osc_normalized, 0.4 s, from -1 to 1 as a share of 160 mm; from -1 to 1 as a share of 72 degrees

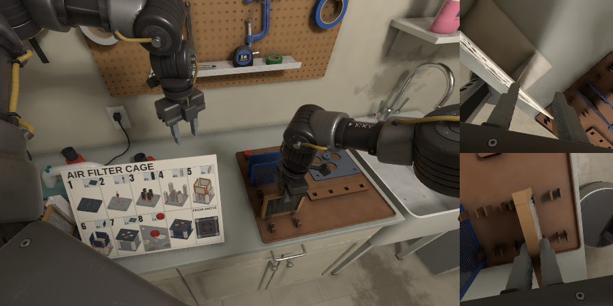R 535 30 1010, 0 -1 -100, -81 -59 0, 11. L 476 327 1202, 0 2 -100, 92 -39 0, 44. Base. Head 25 46. Camera 124 34 1589, 63 29 -72, 42 -91 0

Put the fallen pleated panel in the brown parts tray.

[0.003, 0.003, -0.052, 0.000, 0.000, 0.000, 1.00, 0.000, 0.000, 0.000, 0.000, 0.000, 0.000, 0.21, 0.000, 0.000, 0.000, 0.000, 0.000]
